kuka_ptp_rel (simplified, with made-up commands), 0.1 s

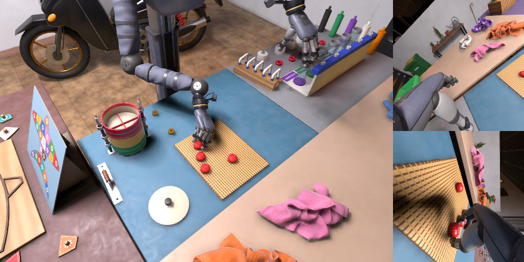R joints 17 15 -36 84 -26 -67 25, 568 -224 32, 12 -56 -82, 99 13 5, 20, tips 15 22 125, 15 71 126, 6 43 74, -10 40 67, -22 39 59. L joints 68 29 -56 95 41 -91 50, 630 127 343, 0 0 -100, -100 0 0, 96, tips 15 12 123, 21 -106 124, 4 -106 125, -13 -107 122, -28 -104 102. Torso joints 770. Base. Camera 1056 -576 818, -53 37 -76, 56 83 1

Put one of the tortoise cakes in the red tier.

R: GRIP(4.1)
R: SET_thumb({thumb_x 0.8, thumb_y 3.4, thumb_z -0.9})
R: SET_index({index_x 0.7, index_y -3.3, index_z -1.7})
R: SET_middle({middle_x -0.1, middle_y 0.2, middle_z -2.4})
R: SET_ring({ring_x 0.4, ring_y 0.1, ring_z -2.8})
R: SET_little({little_x 0.3, little_y 0.1, little_z -2.6})
